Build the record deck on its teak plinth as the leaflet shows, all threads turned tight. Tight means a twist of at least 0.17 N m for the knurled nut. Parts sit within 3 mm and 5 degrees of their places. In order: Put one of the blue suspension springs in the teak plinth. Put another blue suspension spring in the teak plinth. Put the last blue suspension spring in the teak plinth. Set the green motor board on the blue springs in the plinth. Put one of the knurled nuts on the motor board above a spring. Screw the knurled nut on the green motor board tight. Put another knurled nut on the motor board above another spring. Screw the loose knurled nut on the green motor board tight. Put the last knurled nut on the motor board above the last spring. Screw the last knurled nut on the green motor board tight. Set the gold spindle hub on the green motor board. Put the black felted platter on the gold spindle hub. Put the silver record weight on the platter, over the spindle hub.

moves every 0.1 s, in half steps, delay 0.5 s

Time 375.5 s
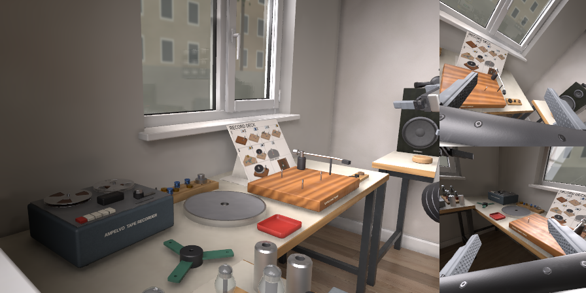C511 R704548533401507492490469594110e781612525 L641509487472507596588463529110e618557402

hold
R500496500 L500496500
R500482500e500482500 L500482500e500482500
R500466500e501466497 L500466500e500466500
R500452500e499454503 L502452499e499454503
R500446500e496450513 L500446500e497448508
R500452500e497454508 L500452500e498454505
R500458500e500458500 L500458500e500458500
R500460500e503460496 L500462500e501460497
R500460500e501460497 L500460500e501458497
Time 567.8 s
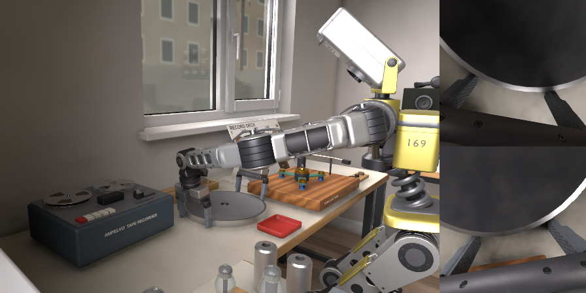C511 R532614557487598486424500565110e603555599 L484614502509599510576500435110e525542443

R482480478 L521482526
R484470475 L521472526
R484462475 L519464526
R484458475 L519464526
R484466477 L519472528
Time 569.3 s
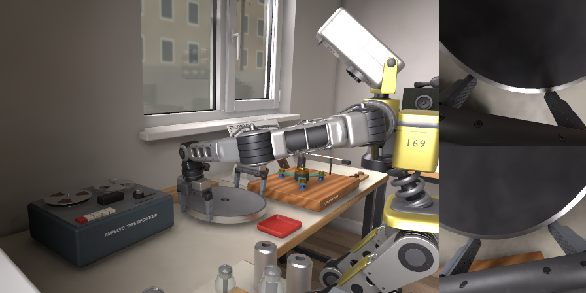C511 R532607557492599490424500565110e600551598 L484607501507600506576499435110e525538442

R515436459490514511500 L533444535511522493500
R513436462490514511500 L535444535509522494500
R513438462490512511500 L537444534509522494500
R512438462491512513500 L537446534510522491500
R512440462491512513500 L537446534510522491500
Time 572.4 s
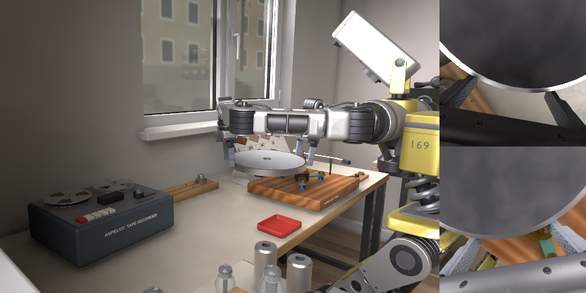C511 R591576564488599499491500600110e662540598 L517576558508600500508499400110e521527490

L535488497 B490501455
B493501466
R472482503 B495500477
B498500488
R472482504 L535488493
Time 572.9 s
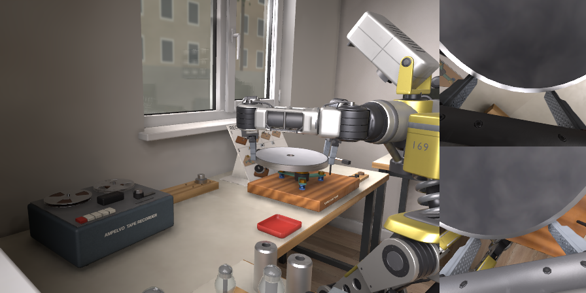C511 R616577569488599502517500599110e692540584 L543576582508600497482499402110e529527513

hold
hold
L536488494
hold
hold
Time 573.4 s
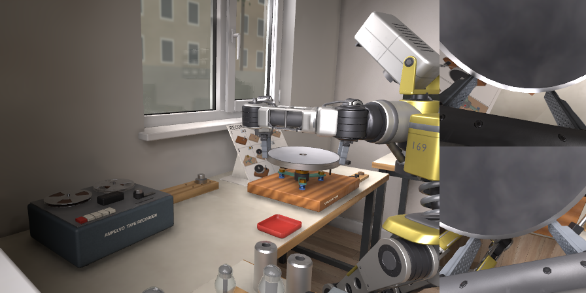C511 R625576569488599504526500597110e700540578 L553576588508600497473499404110e532527520

R475494506 L536500494
R476508504 L537512493
R476520504502498515500 L537526493498506487500
R476524504 L537530493
R475524506 L538530495
R475520506 L537524497
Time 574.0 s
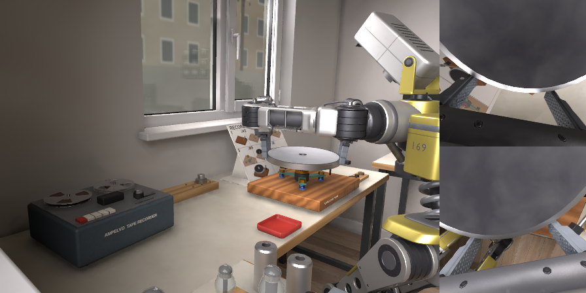C511 R624577569488599504526499597110e700540579 L553576588508600497473499404110e532527520

R474510505 L536516494
R474500505 L536508494
R474494505 L535504496
R475494506 L537502497
R475498506 L537504497
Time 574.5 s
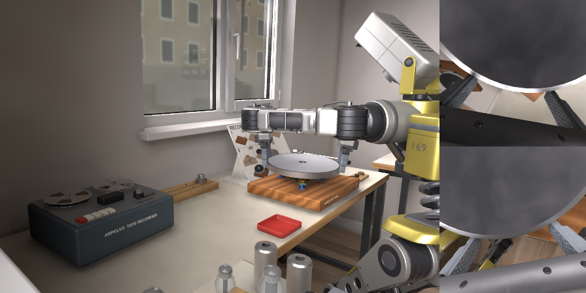C511 R625587568488599503525500597110e702545577 L553586588508600497474499403110e531531519

R475502506 L537508497
hold
L536510494
hold
hold
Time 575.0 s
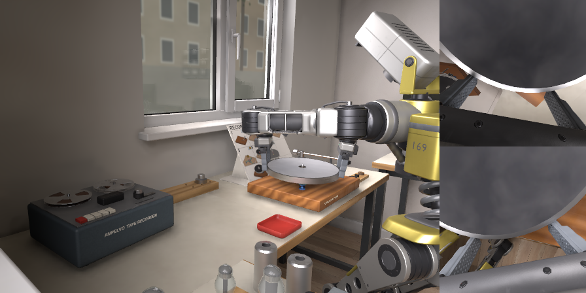C511 R625590568487599503526500597110e702547577 L553589588508600497474499404110e532532520

R485500505505500510500 L527508498
R496498500505502510500 L516506501500504488500
R508498498 L504504505500502488500
R517492496504502505500 L492496505501500491500
R517466496 L488472504
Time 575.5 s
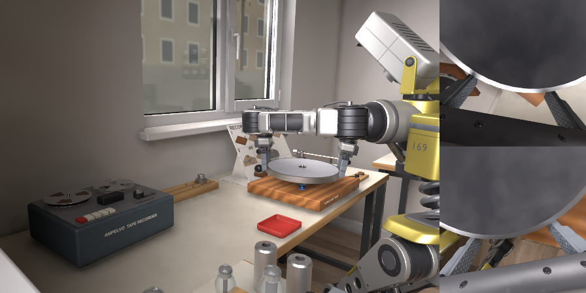C511 R625590568486599503526501597110e703547577 L553589588508600496474499404110e532532520

R507434500503506502500 L487450502501494498500
R505404508508520503500 L478452498500474504500
R510394522511538505500e497428512 L462472493498452511500
R531422559515548507500e534428507 L450488490499438513500
R554460599516552508500 L444496491500432514460
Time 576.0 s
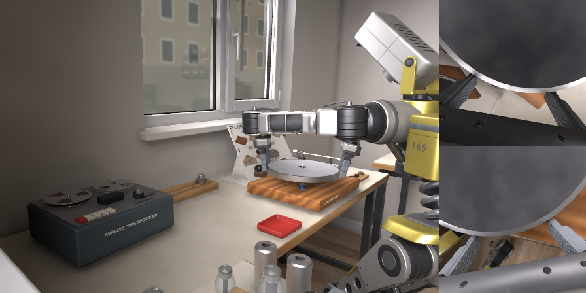C511 R627587567482598505527500596110e707547577 L552588589513599496473500404110e532532520

R567488619516552512500 L443500493503428514460
R568498622515550514500 L442500490504428512460
R566504621517548515500 L442500490506428513474
R566508621518546516500 L443502493509428512500
R567514619516546519500 L444504496510430511500
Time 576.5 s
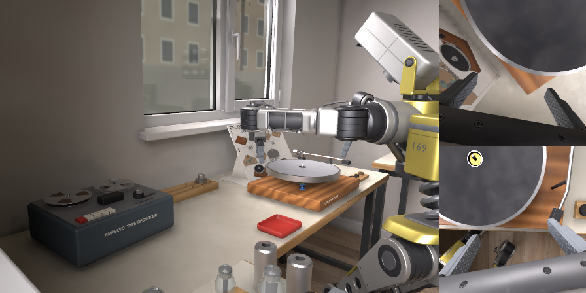C511 R632567576482596520553493584110e712532579 L543581587506600499510499400106e529529516

R566516614515544521500 L441504496511430509500
R553516594515536518500 L442504499513428510500e494494487
R538514568510526514500 L443504500515428509500
R519508538507514507500 L443504500518430509500
R506502513503504502500 L442506502519430507500
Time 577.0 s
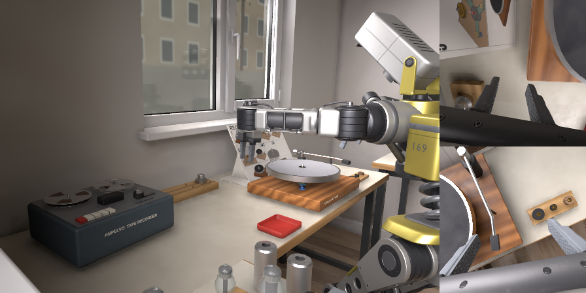C511 R650567609482589541586493551110e730535574 L528581585493600505569508428044e526529510

L443506505522430506500
L444508508523430505500
L444508507525432506500
L444508508526432504500
L444508508528434503500
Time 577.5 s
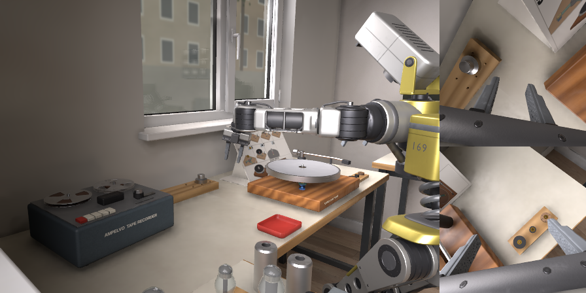C511 R660571627483583554596501528110e735538571 L513582585480598510597521486044e525529507

L443508509530434505500
L443508509531434503500
L445510509532438501500
L455518508527450502500
L467524503520464503500
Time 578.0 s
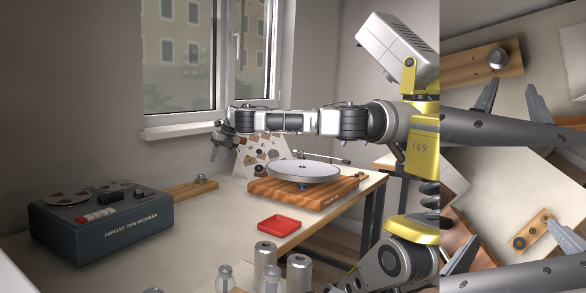C511 R660571627483583554596501528110e735538571 L497584587468594515584520551044e525531507

L482518503511482502500
hold
hold
hold
L500524500500500500500
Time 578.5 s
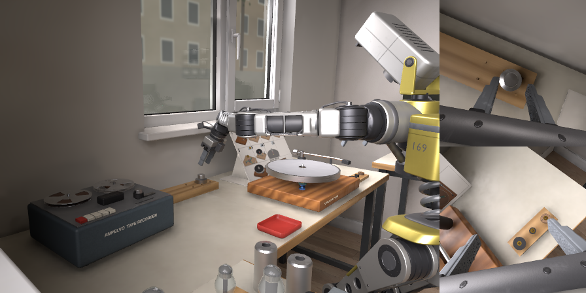C511 R660571627483583554596501528110e735538571 L484588589457589519545503589044e526534509

L500546500
L500556500
L502546501
L500528500
L500510500
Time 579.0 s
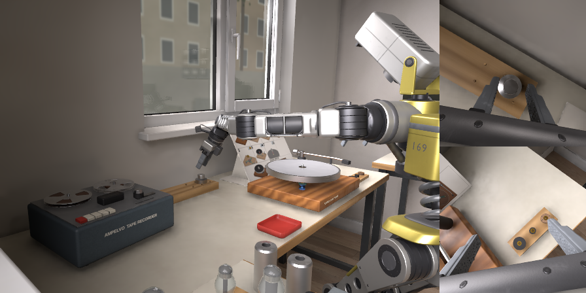C511 R660571627483583554596501528110e735538571 L482591589456588520541500591044e526535510

hold
L502500501500500500476
hold
hold
hold
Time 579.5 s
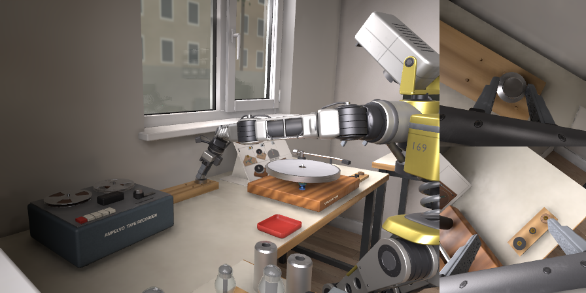C511 R660571627483583554596501528110e735538571 L482601589456588519541500591044e527539511

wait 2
L504470500500502500500
L516438501500506500500
L548414506499516497500e484460476
L580412507496528495500
L599416507494534494500
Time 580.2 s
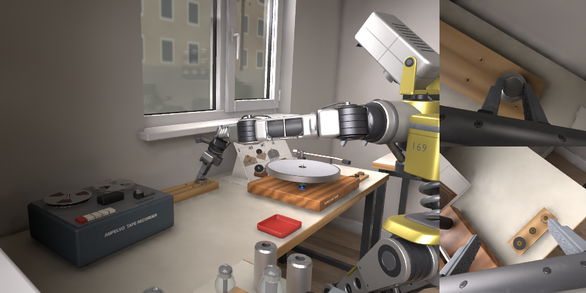C511 R660571627483583554596501528110e735538571 L482601589456588519541500591031e528539511

L608424503496536495500
L618438500498536496500
L625456492498538496500
L629476486498538496500
L631488482499536497500
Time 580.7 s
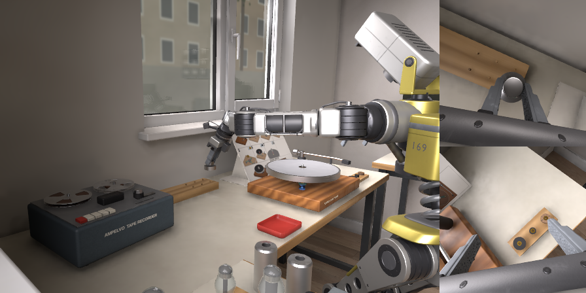C511 R660571627483583554596501528110e735538571 L497582590463589524556501583031e524531505

L631496478501534498500e497496493
L632498473501536498500e500496500
L630498468503536499500e501498503
L628500464503536499500e504500509
R500500500 L625500457504536500500e504500512
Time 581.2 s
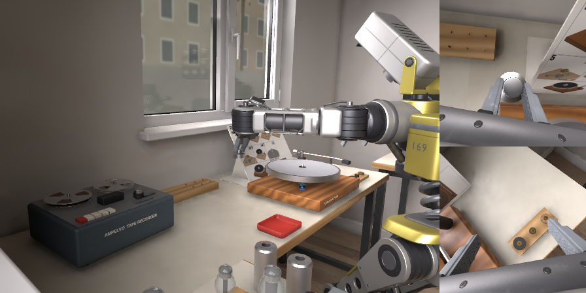C511 R660571627483583554596501528110e735538571 L530572588475591533580501560031e523529501

L624498452504536500500e507498519
L621498448504534500500
L613500447506532501500
L586506459506526501500
L556510474504518500500
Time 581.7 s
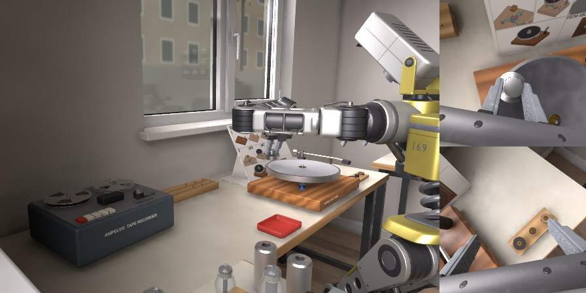C511 R660571627483583554596501528110e735538571 L563572579487590542595500531031e523528502

L529508487
hold
L501500498
hold
hold
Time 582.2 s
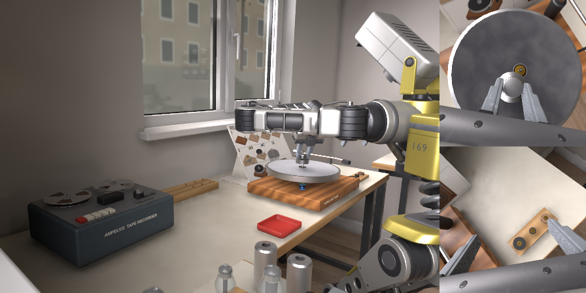C511 R660571627483583554596501528110e735538571 L588573568497588548600500506031e526529509

hold
L499498521
L497500538
L498502546
L498502541
L499502532
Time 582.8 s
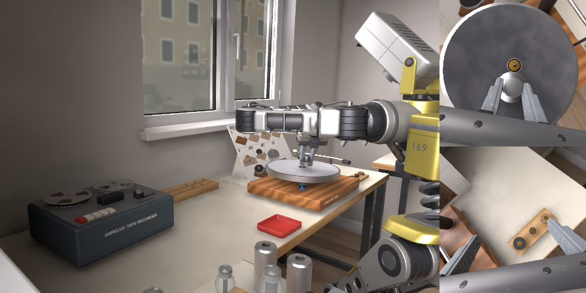C511 R660571627483583554596501528110e735538571 L589574567498588548600500505031e526530509

L500502523
L500506512
L501510503
L500512500
L501512498
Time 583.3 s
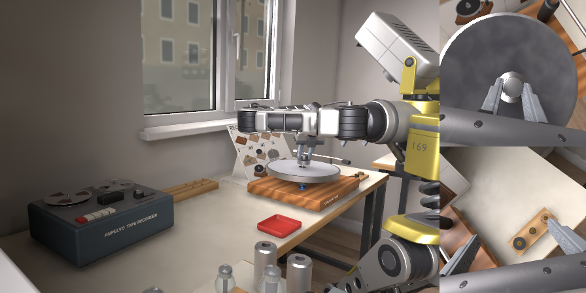C511 R660571627483583554596501528110e735538571 L589575577497588548600500505031e528531514

L500512500
L500508500
hold
L500500500
hold
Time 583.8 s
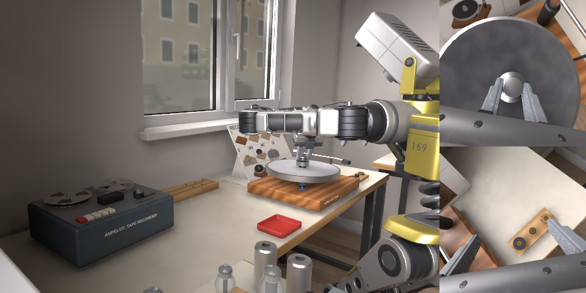C511 R660571627483583554596501528110e735538571 L589578579497588548600500505031e529532515

hold
L500502500500500500513
hold
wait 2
L500488500
L500466500e501476503
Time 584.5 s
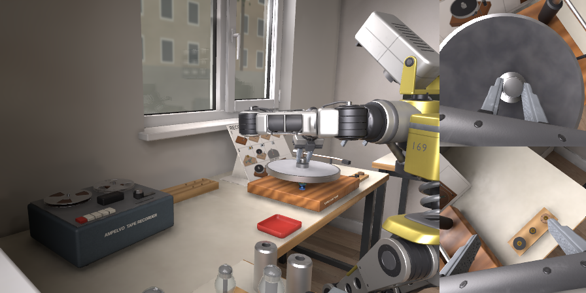C511 R660571627483583554596501528110e735538571 L589579579497587548600500505031e529533515

L501444491500500500526
L502430478
L502432471
L501444472
L500466481
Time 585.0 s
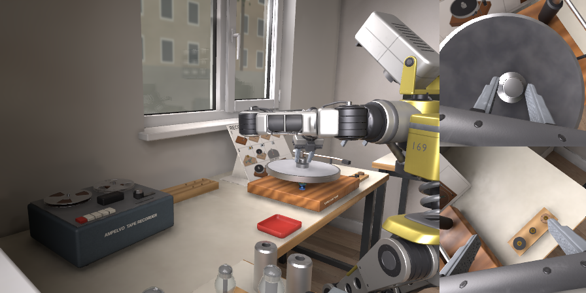C511 R660571627483583554596501528110e735538571 L589578579497588548600500505044e529531515

L501486491
hold
L500500500
hold
hold
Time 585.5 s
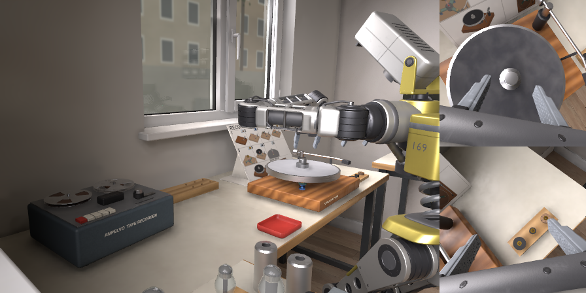C511 R660571627483583554596501528110e735538571 L589562573497587549600500505070e528524513

hold
hold
hold
hold
hold
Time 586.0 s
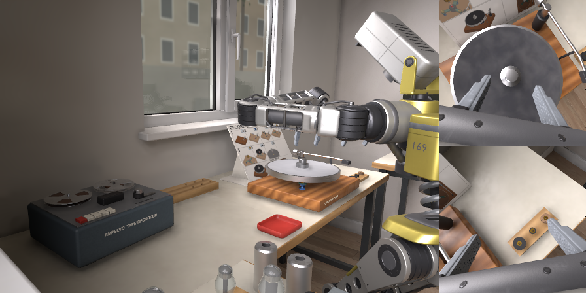C511 R660571627483583554596501528110e735538571 L589561572497587548600500505070e528524513

hold
hold
hold
hold
hold
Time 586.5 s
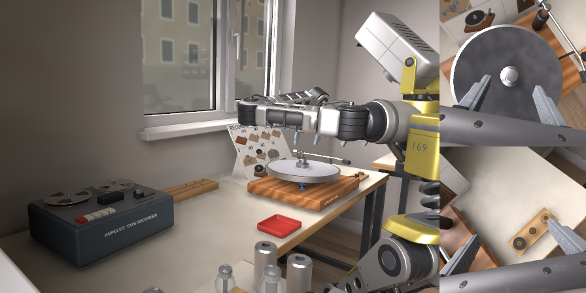C511 R660571627483583554596501528110e735538571 L589561572497587548600500505070e528524513

done
